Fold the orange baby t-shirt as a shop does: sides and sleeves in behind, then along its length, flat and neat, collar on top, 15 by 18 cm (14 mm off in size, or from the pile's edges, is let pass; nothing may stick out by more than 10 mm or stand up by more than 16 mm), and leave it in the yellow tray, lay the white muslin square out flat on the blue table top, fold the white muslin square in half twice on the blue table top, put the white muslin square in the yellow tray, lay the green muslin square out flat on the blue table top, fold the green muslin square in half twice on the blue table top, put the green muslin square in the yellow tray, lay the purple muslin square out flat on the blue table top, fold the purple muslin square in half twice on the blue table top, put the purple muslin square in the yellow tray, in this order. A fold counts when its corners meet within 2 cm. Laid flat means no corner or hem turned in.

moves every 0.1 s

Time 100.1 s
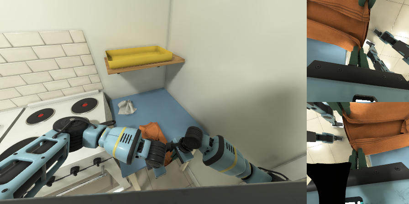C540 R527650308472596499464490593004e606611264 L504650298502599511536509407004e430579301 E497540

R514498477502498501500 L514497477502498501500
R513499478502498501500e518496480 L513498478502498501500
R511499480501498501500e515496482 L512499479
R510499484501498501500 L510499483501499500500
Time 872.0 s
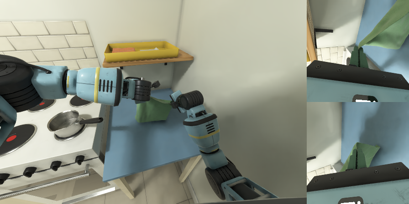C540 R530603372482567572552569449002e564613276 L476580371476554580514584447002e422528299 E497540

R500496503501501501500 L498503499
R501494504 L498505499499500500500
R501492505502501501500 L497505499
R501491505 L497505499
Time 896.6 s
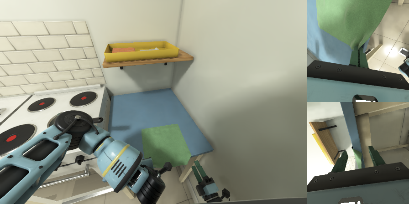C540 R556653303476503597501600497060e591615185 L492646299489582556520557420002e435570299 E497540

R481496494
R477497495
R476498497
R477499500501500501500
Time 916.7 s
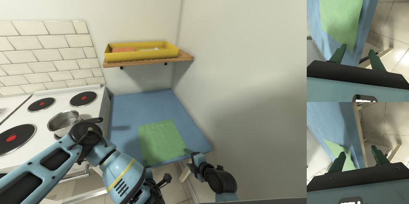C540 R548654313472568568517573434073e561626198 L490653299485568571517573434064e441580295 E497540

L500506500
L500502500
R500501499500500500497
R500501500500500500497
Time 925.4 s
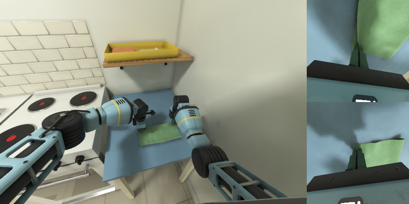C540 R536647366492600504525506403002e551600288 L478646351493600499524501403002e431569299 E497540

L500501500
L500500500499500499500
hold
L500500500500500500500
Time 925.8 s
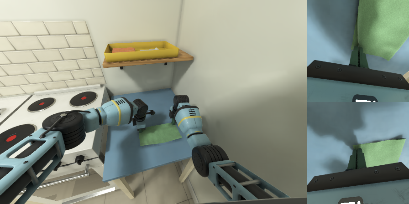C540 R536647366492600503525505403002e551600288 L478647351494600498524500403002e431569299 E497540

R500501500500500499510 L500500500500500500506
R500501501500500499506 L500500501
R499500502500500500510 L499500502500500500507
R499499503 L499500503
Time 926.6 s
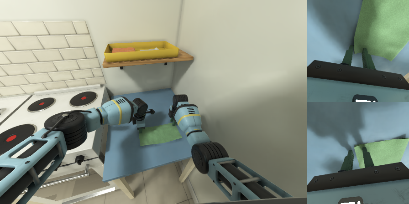C540 R535647368492600503525505403026e551598290 L478647353494600498524500403026e432570299 E497540

R499500503 L500500503
R499499502 L499498503
R499496502 L499496503
R500492502502500501500 L500492502e500492502
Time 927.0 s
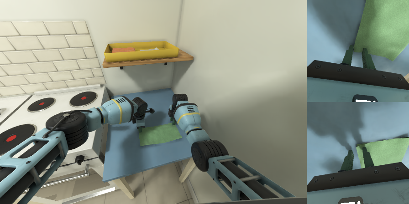C540 R535646369492600503525505403026e551596291 L477646354494600498524500403026e433569299 E497540

R500489502 L500489501
R500488501502500500500 L500487502
R499487501502500500500 L499487501
R500488501502500501500 L499488501
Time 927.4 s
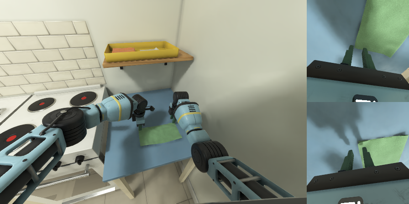C540 R535641370491599507525509403026e550597290 L477641355493600498524500403026e432566300 E497540

R500490501502500501500 L500490501
L500495500
L500498500
R500500500
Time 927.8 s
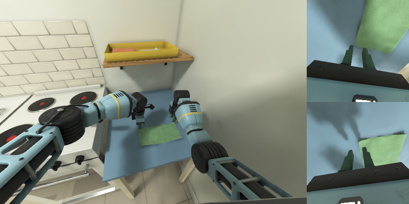C540 R535639370490599509525511404026e550598290 L477638355494600498524500403026e431564300 E497540

hold
hold
hold
L501497493502500500504
L502493485504500500510
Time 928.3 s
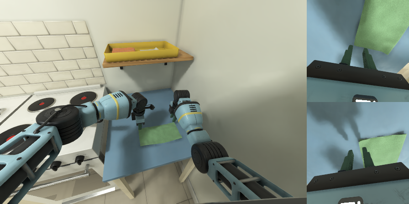C540 R535639370490599508525511404026e550598290 L478637353493600500524502403035e430564300 E497540

L503489479505500500500
R500499500500500500503 L504488476506500499507
R499499499500498499500 L506488471507500499500e476488497
R499498498500496498500 L507488468508500499509e478487497
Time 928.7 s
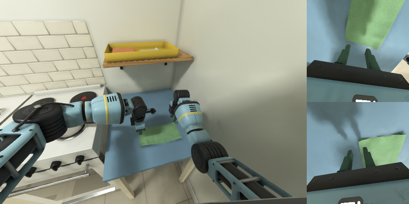C540 R534638370491599508527510404029e551597290 L480632342494599510524511404049e419560299 E497540

R498497498500495497500 L508490465509500499500
R498497498500494497505 L509494462510501500508
R497496498501493497500 L510496461512501500500
R497497497501493497504 L512498460513501500509
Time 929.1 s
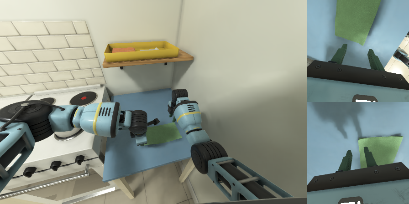C540 R533637369495600509536510407038e550598290 L483630326495596527524528407066e413557298 E497540

R497497496501492497500 L512500460513501500500
R497496496501491497504 L512500461513501500508e513504503
R497496496500490496500 L511501463514501501500
R497497496500490496505 L512501466514501501506
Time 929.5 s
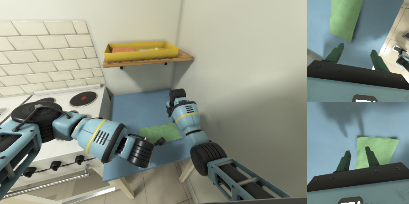C540 R532635367499600509549508413047e550599289 L488630309495588547522547414082e418559299 E497540

R496497496501490496500 L511502469512501501500
R495497495501489496505 L510502473511501501503
R495497495501488496500 L508503478509501501500
R495497495500488497505e504502499 L507502482507501501500
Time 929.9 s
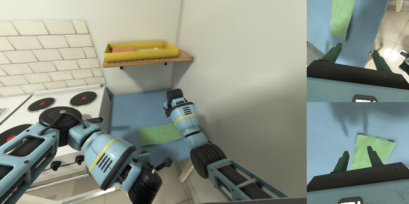C540 R530634365503599511561507421052e550600288 L492631299495581559520558421086e429565300 E497540

R494498495500488497500 L504501490504501501500
R494498495501488497505
R493499494500487497500 L500501500500500500500
R492499494500486497505
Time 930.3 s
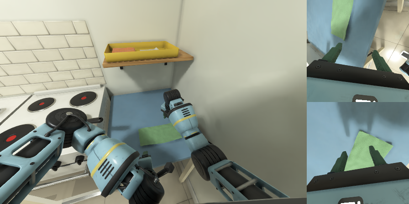C540 R527633362506599512577503436067e551601287 L493631297495578562519561423086e432567300 E497540

R492499494500486497500 L500500500
R493500493499487498505
R492500493499486499500
R491500493499486499505
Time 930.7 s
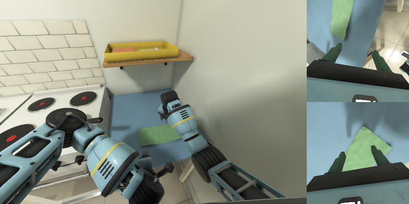C540 R524633359506599513589500454077e551602286 L493631297495579562519561423086e432567300 E497540

R491500492499485499500
R490501491499483500505
R489503491499482500500
R488503491499482500504
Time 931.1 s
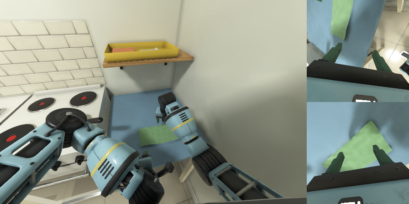C540 R520634356504599513597499474082e552604285 L493631297495579562519561423086e432567300 E497540

R487504491500483500500
R487504491500483501504
R488505491500484501500
R489506492500485501503
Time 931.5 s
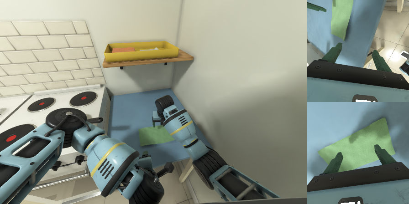C540 R514636352500599513600500502093e552606283 L493631297495579562519561423086e432567300 E497540

R491507493500487500500
R492506494500488500500
R493506495500490501500
R495507496500493501500
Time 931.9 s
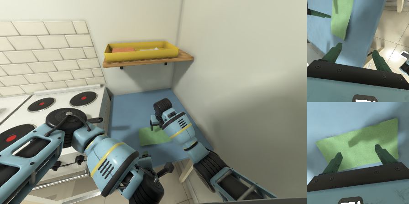C540 R510638349497599513598500518093e553607281 L493631297495579562519561423086e432567300 E497540

R496507497500495500500
R497507498500496500503
R499508499
R500510499
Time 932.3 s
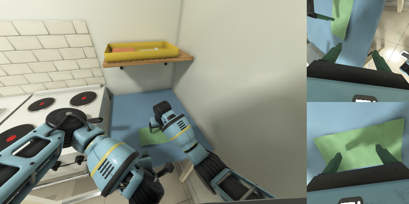C540 R509641349497599513597500523096e553608280 L493631297495579562519561423086e432567300 E497540

R500512500
R500514500
R500514500
R500513500
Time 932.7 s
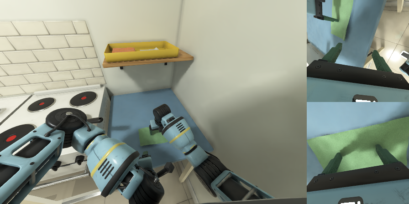C540 R509648349497599513597500523096e553610279 L493631297495579562519561423086e432567300 E497540

R500508500
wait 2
R500502499500500500500
hold
R500502499500497500500
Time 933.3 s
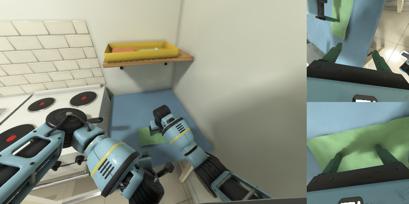C540 R509648349497599514597500523096e553610279 L493631297495579562519561423086e432567300 E497540

R499502499500494500500
R499502499500492500500
R499502499500491500500
R499502499500490500500
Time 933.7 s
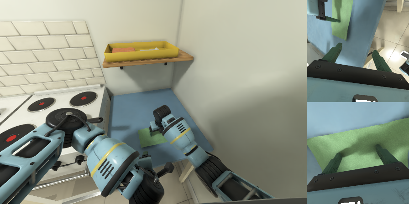C540 R509648348495599513594500533096e554610279 L493631297495579562519561423086e432567300 E497540

R498502498500489500500
R498502498500488500500
R498502498500487500500
R498502497499485500500
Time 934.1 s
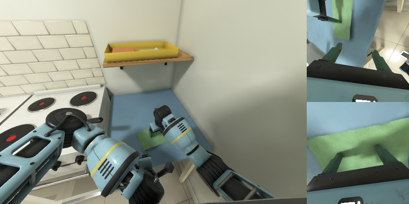C540 R508648348493599513589500546096e556610279 L493631297495579562519561423086e432567300 E497540

R498502497499484500500
R498502497500484500500
R498502497500484500500
R498502497500483500500
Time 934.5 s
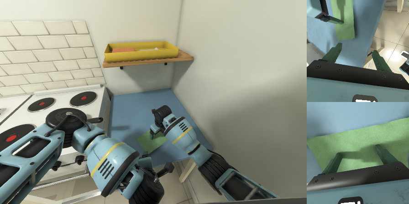C540 R507648347491599511574500567096e558609280 L493631297495579562519561423086e432567300 E497540

R498502497500482500500
R498502497500482500500
R498502497500481500500
R498502496500481500500
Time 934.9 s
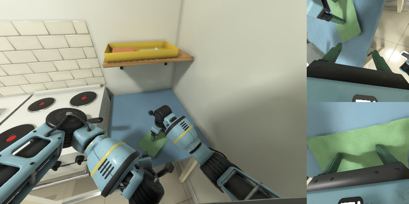C540 R506648345488599508554500584096e560608282 L493631297495579562519561423086e432567300 E497540

R498502496500482500500
R498502496500482500500
R499502497499482500500
R499502497500482500500
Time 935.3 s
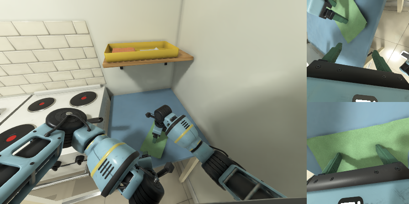C540 R505648344487599504531500595096e562607283 L493631297495579562519561423086e432567300 E497540

R499502496500483500500
R498502496500484500500
R499502497500484500500
R499502497499485500500
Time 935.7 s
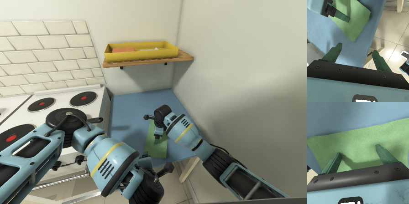C540 R505648343486599501507500600096e563605284 L493631297495579562519561423086e432567300 E497540

R500502497500486500500
R500502497500487500500
R499502497500488500500
R500502497500489500500
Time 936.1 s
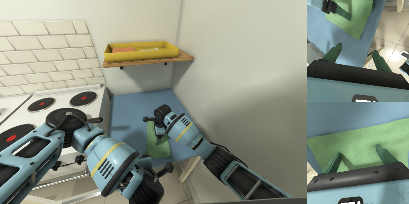C540 R504648342486599499488500599096e563604285 L493631297495579562519561423086e432567300 E497540

R500502497500490500500
R500502498500491500500
R500502499500493500500
R500502499500496499500
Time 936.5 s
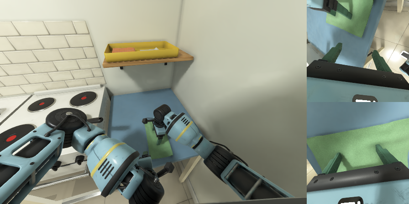C540 R504648341486599497476500597096e564604286 L493631297495579562519561423086e432567300 E497540

hold
hold
hold
R501493500
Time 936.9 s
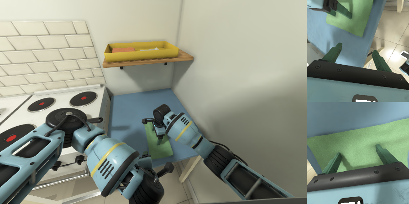C540 R504648341487599497475500597096e563603286 L493631297495579562519561423086e432567300 E497540

R501483500500500500497
R500475500502500501500
R501474500504500501500
R502476500509500503500
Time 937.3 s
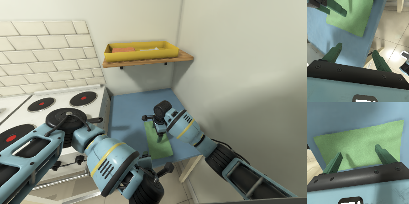C540 R504641340486599499475498597093e565602287 L493631297495579562519561423086e432567300 E497540

R503479500514500504497
R504485499516500504500e523507491
R504489499514500503500
R502495499508500502500
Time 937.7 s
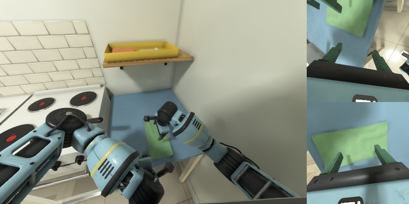C540 R506632340481596521476475594090e574605284 L493631297495579562519561423086e432567300 E497540

R500499499
hold
hold
Re495505496
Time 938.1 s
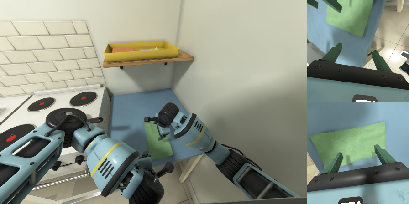C540 R506632340480595523476473593090e575605283 L493631297495579562519561423086e432567300 E497540

Re485513489
R499501499500500500500e477518483
Re474518482
Re472515482
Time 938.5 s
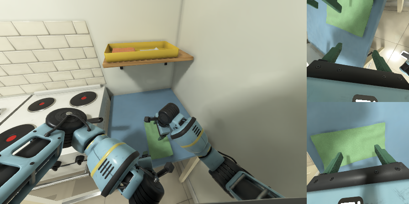C540 R506632340480595523476473593090e567612277 L493631297495579562519561423086e432567300 E497540

Re471513482
Re470510483
Re471508484
R500501500
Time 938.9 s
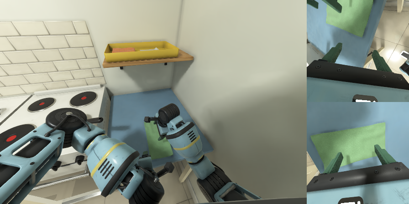C540 R506632340479595523476473593090e554616270 L493631297495579562519561423086e432567300 E497540

hold
hold
hold
hold
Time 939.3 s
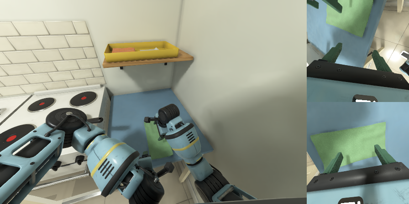C540 R506632340480595523476472593090e553617270 L493631297495579562519561423086e432567300 E497540

R502498497501500500500
R505497494503500501500
R507498492504500501500e505509487
R508498491505500501500
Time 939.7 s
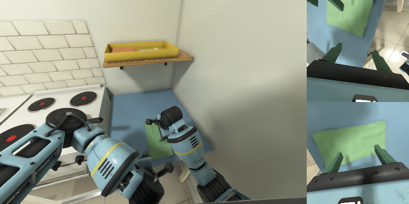C540 R508631338479594527477468592090e555618267 L493631297495579562519561423086e432567300 E497540

R508497490505500501500
R509497489505500502500
R510497487506500502500 L502501501501500500500
R511498486506500501500 L505502501
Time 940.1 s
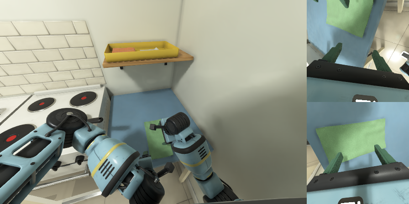C540 R512630332476590535477459589090e559622260 L494631297495578562519562424086e432567300 E497540

R510498485506500501500 L507503501501500500500
R511498484507500502500 L508503502501500500500
R511498483507500502500 L509504503501500501500
R511500481506500502497 L509505503502500501500
